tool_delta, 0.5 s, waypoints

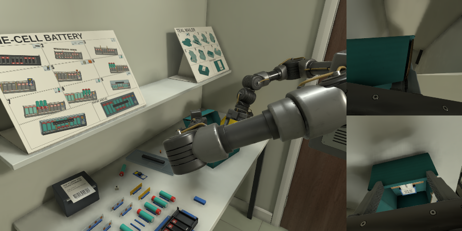R 304 538 1016, -36 87 -33, 68 0 -74, 83. L 106 432 990, 0 15 99, -14 -98 15, 2. Base. Camera 613, 0 39 92, 100 0 0

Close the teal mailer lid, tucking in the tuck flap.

R509501514499504497501 L475543424547501456537 B500500500
